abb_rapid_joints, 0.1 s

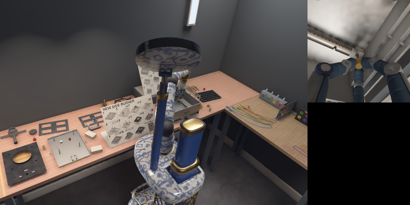R joints 36 50 -30 63 30 71 -65, 461 -454 104, 12 0 -99, 99 1 12, 10, tips 0 -13 147, 12 6 146, -11 6 147. Torso joints 510. Base. Camera -820 757 1202, 67 -49 -57, -54 -84 8
MoveAbsJ [35.6,49.6,-30.0,62.5,29.8,70.6,-65.4], vmax, fine, tool0;
g_MoveTo 10.2;
Set_thumb [0.0,-13.2,146.6];
Set_index [11.9,6.4,145.7];
Set_middle [-11.1,6.2,147.2];
Set_torso [510.2];
Set_base [0.0,0.0,0.0];

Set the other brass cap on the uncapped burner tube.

MoveAbsJ [35.7,50.2,-29.5,63.4,30.1,69.2,-65.8], vmax, fine, tool0;
g_MoveTo 0.0;
Set_thumb [0.0,-3.1,141.5];
Set_index [1.8,-0.7,139.6];
Set_middle [0.3,-1.9,140.9];
Set_base [0.1,-0.3,0.0];
